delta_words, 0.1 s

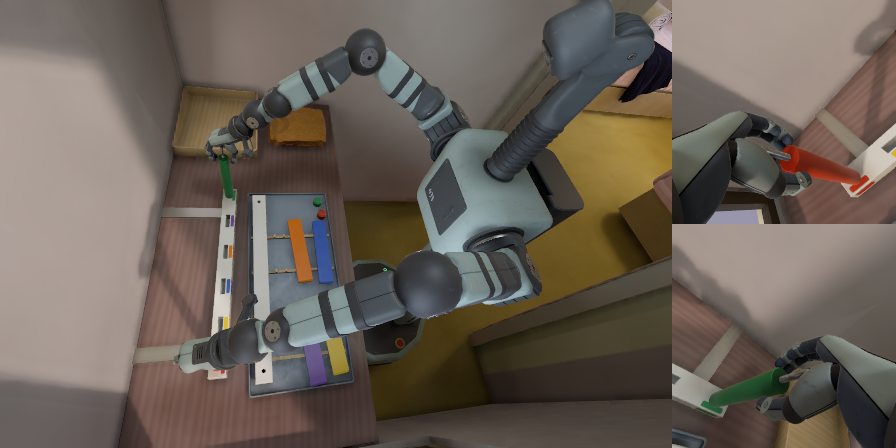R -191 724 623, 0 100 0, -99 0 12, 39, tips 13 13 104, 20 64 105, 5 65 105, -9 34 55. L -135 723 97, 0 100 0, 99 0 13, 38, tips 13 -14 104, 20 -65 105, 5 -64 105, -9 -34 55. Base. Camera 1727, 16 84 51, 98 -19 0

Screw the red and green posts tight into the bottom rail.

R left 1 down 1 away 1 ccw 29 close 1t500500500i500500500m500500500r500500501 L left 1 down 1 away 1 ccw 28 open 1t500500500i500500500m500500500r500500500 B500500500
